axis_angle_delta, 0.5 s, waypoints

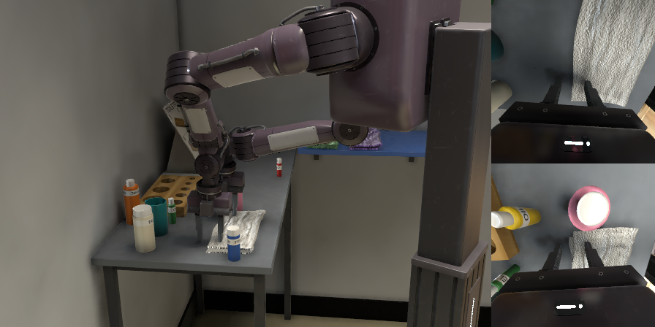R 560 -65 25, 7 -6 -100, -88 -47 -3, 45. L 487 91 26, 3 1 -100, -88 -47 -4, 44. Base. Camera -411 1115 688, 57 -76 -32, -80 -60 -2

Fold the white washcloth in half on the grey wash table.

right position: 0.0 -0.1 -0.5
left position: 0.0 -0.1 -0.6
base: 0.0 0.0 0.0
